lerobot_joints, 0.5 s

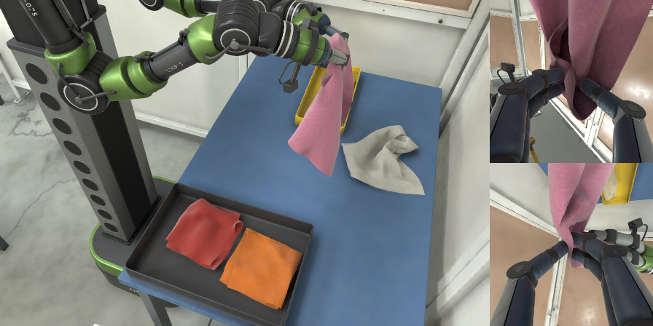R joints -12 5 119 12 -53 -135, 596 -1 434, 37 72 -59, -93 30 -21, 0, tips 0 -11 146, 12 4 148, -12 4 147. L joints -9 -10 113 5 -14 -97, 586 44 420, 64 -77 -4, 77 64 1, 21, tips 0 19 145, 12 -18 147, -12 -18 147. Torso joints 823. Base. Camera 687 -691 892, -25 61 -75, 93 38 0
{"right_j1.pos": -12.3, "right_j2.pos": 4.7, "right_j3.pos": 118.8, "right_j4.pos": 12.0, "right_j5.pos": -52.5, "right_j6.pos": -135.4, "right_grip.pos": 0, "right_thumb_x.pos": 0.0, "right_thumb_y.pos": -11.3, "right_thumb_z.pos": 146.0, "right_index_x.pos": 11.5, "right_index_y.pos": 4.2, "right_index_z.pos": 147.6, "right_middle_x.pos": -11.5, "right_middle_y.pos": 4.2, "right_middle_z.pos": 146.8, "left_j1.pos": -9.3, "left_j2.pos": -10.5, "left_j3.pos": 113.1, "left_j4.pos": 5.2, "left_j5.pos": -13.9, "left_j6.pos": -96.7, "left_grip.pos": 16, "left_thumb_x.pos": 0.0, "left_thumb_y.pos": 19.5, "left_thumb_z.pos": 145.1, "left_index_x.pos": 11.5, "left_index_y.pos": -18.0, "left_index_z.pos": 147.1, "left_middle_x.pos": -11.5, "left_middle_y.pos": -18.3, "left_middle_z.pos": 146.9, "t1.pos": 822.8, "forward.pos": 0.0, "left.pos": 0.0, "turn_left.pos": 0.0}

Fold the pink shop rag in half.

{"right_j1.pos": -12.3, "right_j2.pos": 4.7, "right_j3.pos": 118.7, "right_j4.pos": 12.0, "right_j5.pos": -52.5, "right_j6.pos": -135.4, "right_grip.pos": 0, "right_thumb_x.pos": 0.0, "right_thumb_y.pos": 13.7, "right_thumb_z.pos": 132.3, "right_index_x.pos": 11.5, "right_index_y.pos": -15.6, "right_index_z.pos": 136.8, "right_middle_x.pos": -11.5, "right_middle_y.pos": -13.6, "right_middle_z.pos": 137.0, "left_j1.pos": -9.2, "left_j2.pos": -10.5, "left_j3.pos": 113.2, "left_j4.pos": 5.2, "left_j5.pos": -14.0, "left_j6.pos": -96.7, "left_grip.pos": 10, "left_thumb_x.pos": 0.0, "left_thumb_y.pos": 16.0, "left_thumb_z.pos": 146.1, "left_index_x.pos": 11.5, "left_index_y.pos": -12.5, "left_index_z.pos": 147.1, "left_middle_x.pos": -11.5, "left_middle_y.pos": -12.8, "left_middle_z.pos": 146.9, "t1.pos": 822.8, "forward.pos": 0.1, "left.pos": 0.1, "turn_left.pos": 0.0}
